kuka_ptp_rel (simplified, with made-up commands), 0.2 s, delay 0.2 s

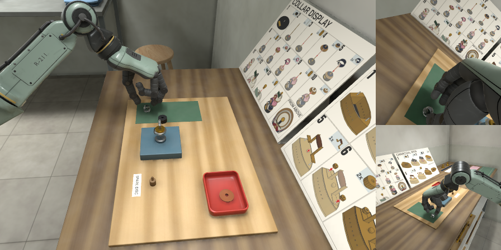R joints -28 45 75 -26 -89 32, 762 281 52, 2 -6 -100, 98 -20 3, 27, tips 20 33 149, 31 79 150, 8 79 150, -14 48 80. Torso joints 490. Camera 686 -341 480, 24 72 -65, 96 -30 3

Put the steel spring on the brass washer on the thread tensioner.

PTP_REL {A1 -0.03, A2 -0.20, A3 -0.08, A4 -0.02, A5 0.24, A6 0.14}
GRIP(26.4)
